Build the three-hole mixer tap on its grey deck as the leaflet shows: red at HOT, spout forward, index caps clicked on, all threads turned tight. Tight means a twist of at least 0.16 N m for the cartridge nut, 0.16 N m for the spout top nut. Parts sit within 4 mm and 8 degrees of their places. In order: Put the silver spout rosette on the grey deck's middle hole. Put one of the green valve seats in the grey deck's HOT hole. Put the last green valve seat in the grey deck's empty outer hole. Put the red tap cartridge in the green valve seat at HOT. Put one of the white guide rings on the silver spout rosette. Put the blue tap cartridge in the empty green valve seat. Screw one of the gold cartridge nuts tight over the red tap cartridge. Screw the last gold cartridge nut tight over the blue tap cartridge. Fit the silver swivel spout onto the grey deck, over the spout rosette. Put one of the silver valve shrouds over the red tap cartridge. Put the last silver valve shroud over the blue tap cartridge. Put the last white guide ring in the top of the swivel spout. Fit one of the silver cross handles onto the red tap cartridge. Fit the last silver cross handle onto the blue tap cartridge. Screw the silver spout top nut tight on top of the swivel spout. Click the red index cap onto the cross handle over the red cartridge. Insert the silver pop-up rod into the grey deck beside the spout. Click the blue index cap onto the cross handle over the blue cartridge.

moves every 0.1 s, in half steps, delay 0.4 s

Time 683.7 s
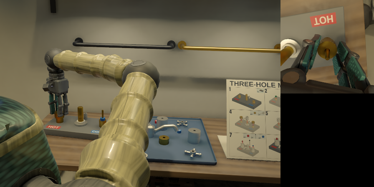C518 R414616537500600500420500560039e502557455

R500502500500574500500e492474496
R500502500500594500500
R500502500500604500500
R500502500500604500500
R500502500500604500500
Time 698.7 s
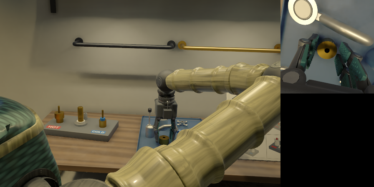C518 R528628504500600500600500506048e584544401

R500488500500500500490
R498472501
R494450502500494500500
R491434503500488500500
R485428505499478498500
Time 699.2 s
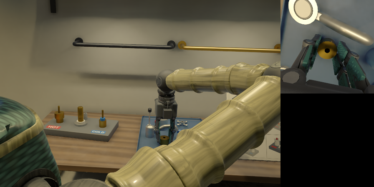C518 R528628504500600500600500506038e584544401

R476428510499466498500
R463430516500448500500
R452436520500430500500e475492527
R445446525500418500500
R441460526500412500500
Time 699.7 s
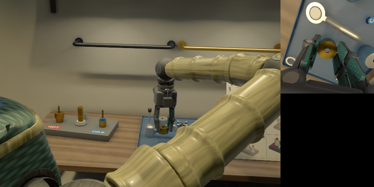C518 R526614505500600500599500515038e582539400

R439472526500408500500
R439478526500408500500
R439484526500408500500
R437490527500408500500
R437496525500408500500
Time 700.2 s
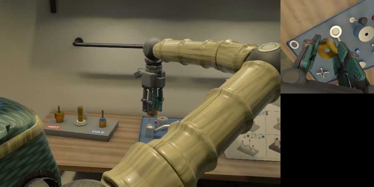C518 R513598510500600500568500573038e575536408

R437496527502408499500
R439500526500408500500
R437502527500408500500e460526545
R439504526501408502500
R441504524501408502500
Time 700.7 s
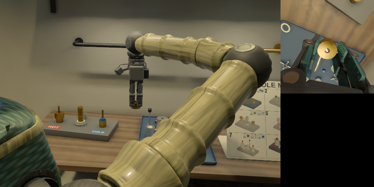C518 R497595518500600499487501599038e565539420

R441502524502408499500
R437504527502408499500
R437504527500408500500
R439504525500408500500
R444502523502414499500
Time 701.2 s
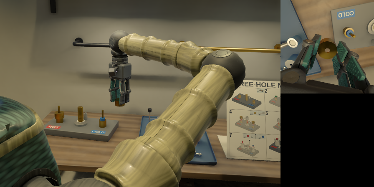C518 R480595525500600499416500555038e554544431

R452502520502424499500
R465502514501446502500
R478502509501468502500
R489500504500484500500
hold
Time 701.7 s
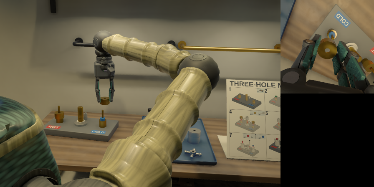C518 R464596532500600500404500473038e541549441

hold
hold
hold
R507502489
R516508478
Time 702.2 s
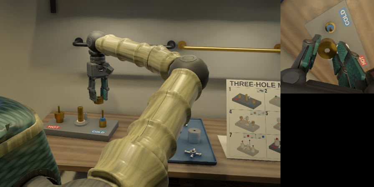C518 R458597534500600500416500446038e536550444

R525518467
R524530465
R515542476
R503548491
R498550501
R498546501
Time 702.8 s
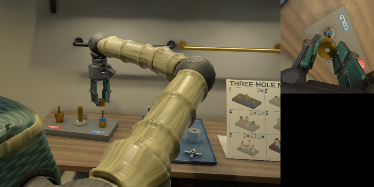C518 R462599530500600500416500446038e541551441

R499534498
R500520500
R500512500
R500510500
hold
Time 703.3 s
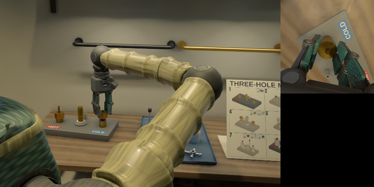C518 R463612527500600499416500446038e545557440

hold
R500504500502526499500e502504499
R500502500502554499500
R500502500500578500500
R500502500499596498500
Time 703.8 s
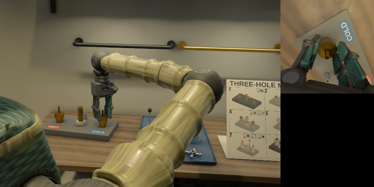C518 R463615527500600500416499446038e546558440

R500502500499602498500
R500502500500602500500
R500502500498602501500
R500502500498602501500e494490502
R500502500500602500500
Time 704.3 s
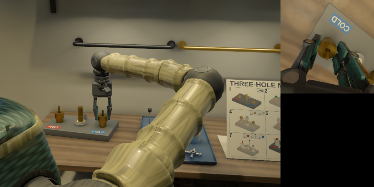C518 R463615527500600500400500499038e546556440

R500502500500602500500
R500502500500602500500
R500502500500602500500
R500502500498604501500
R500502500498602501500
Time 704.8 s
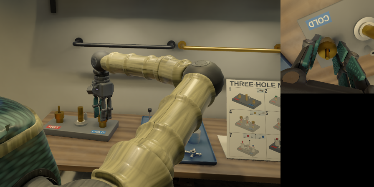C518 R463615527500600500442500581038e545552439

R500502500500602500500
R500502500498602501500
R500502500498604501500e493484498
R500502500500604500500
R500502500498602501500
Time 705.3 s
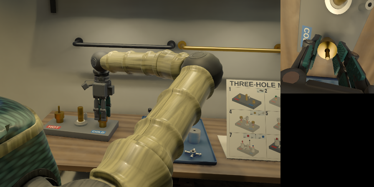C518 R463615527500600500534500594038e543546438

R500502500498602501500
R500502500500604500500
R502502499500608500500
R502502499500606500500
R502502499500608500500
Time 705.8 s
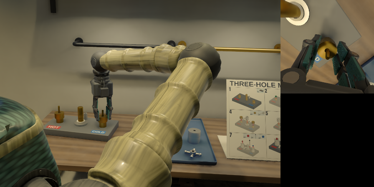C518 R463615527500600500597500525038e541540437

R502502499500608500500
R502502499500608500500
R502502499500608500500
R502502499500608500500
R502502499499608498500
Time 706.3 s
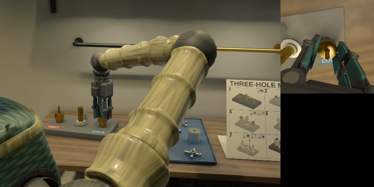C518 R463615527500600500574500432038e537531436

R502502499499604498500
R502502499499590498500
R502502499499570498500e480482498
R502502499499540498500
R502502499498514501500
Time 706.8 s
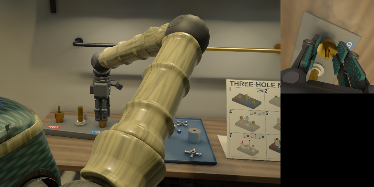C518 R463615527499600500481500402038e530522434

hold
hold
R502502499500498500517
hold
hold
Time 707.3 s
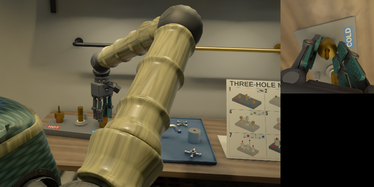C518 R463615527500600500433500425038e526517433

hold
R496498501499488498500
R496498501499466498500
R497498499500438500500
R502496499500414500500
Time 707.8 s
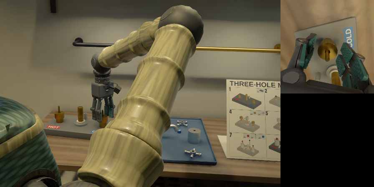C518 R464616527500600500434500425055e526517433

R500496500500398500500
R498498501500396500500
R498500501500394500500
R501500497500394500500
R502500499500394500500
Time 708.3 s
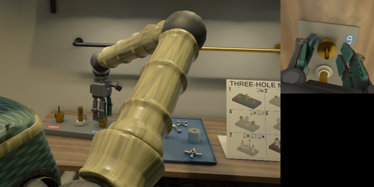C518 R463615527500600500472500404055e530521434

R500500500500392500500
R498502501500394500500
R500500500500394500500
R500500500500394500500
R500500500500394500500
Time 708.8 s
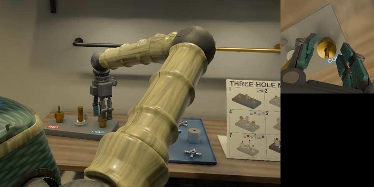C518 R464615527500600500565500424055e537531436

R499500498500394500500
R500498500500396500500
R497500499500400500500
R498500501500398500500
R500500500500398500500
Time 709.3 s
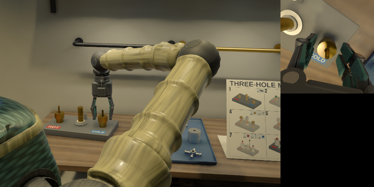C518 R464615527500600500599500515055e541539437

R502500499500398500500
R500500500500400500500
R498500501500400500500
R498500501500398500500
R500502500500398500500
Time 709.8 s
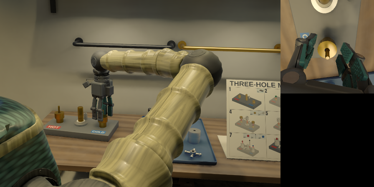C518 R464615527500600500543500590055e543546438

R500504500502402499500
R499504498502416499500
R499500498500434500476
R500498500500462500500
R498500501500486500500
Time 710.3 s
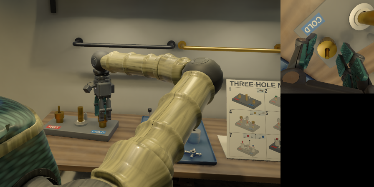C518 R463615527500600500451500587055e545551439

hold
R500500500500504500500
R500502500499524498500e497504503
R500502500499546498500
R500502500500572500500
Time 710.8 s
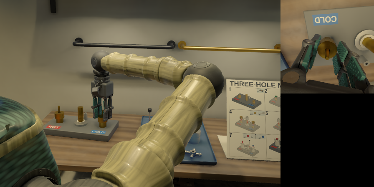C518 R463615527500600500415500553039e545554439

R500502500500592500500
R500502500498600501500
R500502500498600501500
R500502500500600500500
R500502500499602498500
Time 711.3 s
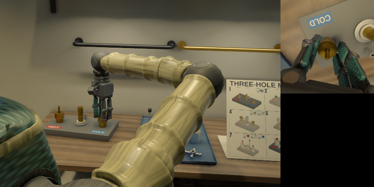C518 R463615527500600500437500577039e545553439

R500504500499602498500
R500504500500604500500
R500504500500606500500
R500504500500606500500e493482498
R500504500498604501500
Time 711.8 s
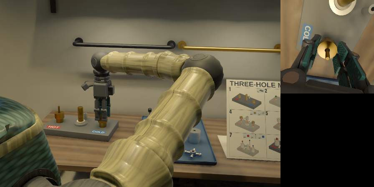C518 R463615527500600500525500597039e544547439

R500504500498606501500
R500504500500608500500
R500504500500606500500
R500504500500606500500
R500504500500606500500
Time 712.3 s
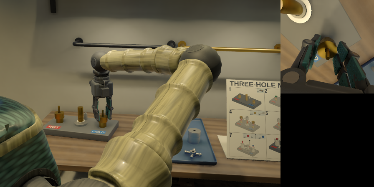C518 R463615527500600500595500532039e542541438

R500504500500606500500
R500504500497604499500
R500504500497606499500
R502504499500606500500
R502504499499594498500
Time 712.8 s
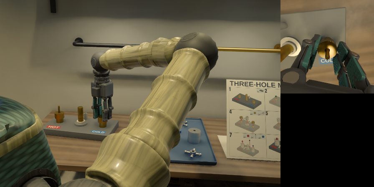C518 R463615527500600500577501436039e538533436

R502504499499574498500
R500504500499546498500
R502502499498520501500
hold
hold
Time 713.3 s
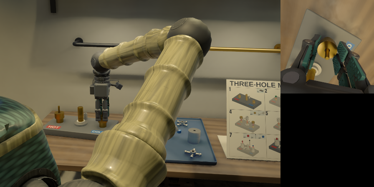C518 R463615527500600500492500400039e532524435

R502502499499498498515
hold
hold
hold
R497498499500494500500
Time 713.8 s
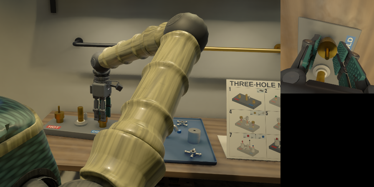C518 R463615527499600500471500404039e530522434

R496498499500474500500
R498498501500448500500
R500498500500420500500
R500498500500402500500
R500498500500396500500
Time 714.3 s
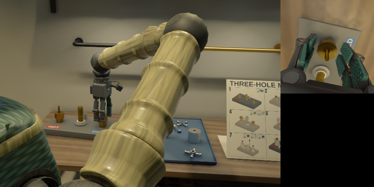C518 R463616527500600500473500404054e530522434

R498498501500394500500
R502500499500394500500
R502500499500394500500
R500500500500396500500
R498500501500394500500
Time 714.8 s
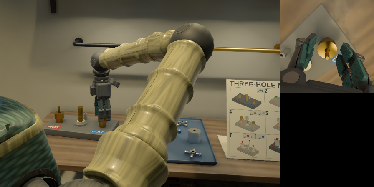C518 R463615527500600500546500411054e535529436

R500500500500394500500e515536506
R499500498500394500500
R500500500500394500500
R498500501500394500500
R498500501500394500500
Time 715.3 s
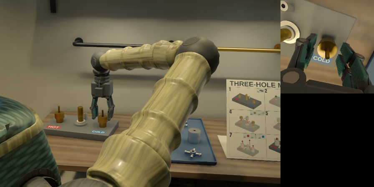C518 R463615527500600500600500491054e540537437

R499500498500396500500
R500500500500396500500
R500500500500400500500
R500502500500400500500
R500500500500400500500
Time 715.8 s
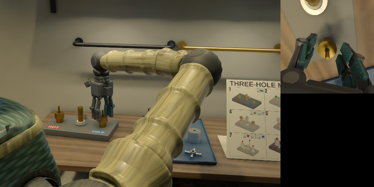C518 R463615527500600500561500579054e543545438

R500500500500400500500
R500502500500400500500
R500504500500414500500
R498502501500430500476
R497500499502460499500
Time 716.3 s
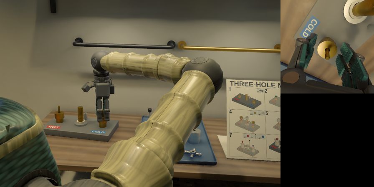C518 R464615527500600500471500596054e544551439

R499500498502486499500
R500500500500498500500
hold
R500500500500520500500
R500502500500546500500e500498500
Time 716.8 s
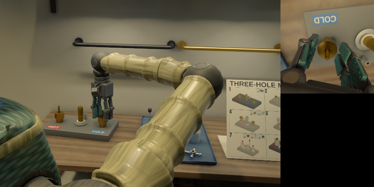C518 R463616527500600500416500554038e545554440

R500502500500570500500
R500502500500588500500
R500502500500600500500
R500502500500602500500
R500502500500600500500
